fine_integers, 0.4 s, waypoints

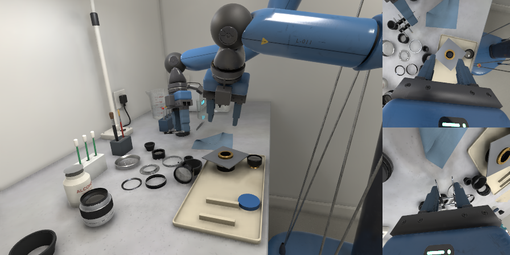R 539 -182 80, 0 33 -94, -50 82 29, 39. L 432 -2 165, -2 -45 -89, -93 33 -15, 51. Base. Camera 544 517 330, -5 -94 -33, -99 8 -7
53890,-18203,7988,-7871,29143,4950,3914,43245,-241,16468,15789,-23275,5474,5147,0,0,0

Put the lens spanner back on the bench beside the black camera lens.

56835,-24198,4453,-119,31372,668,2859,35986,-1483,9790,9136,-29480,1668,5154,-7,0,0
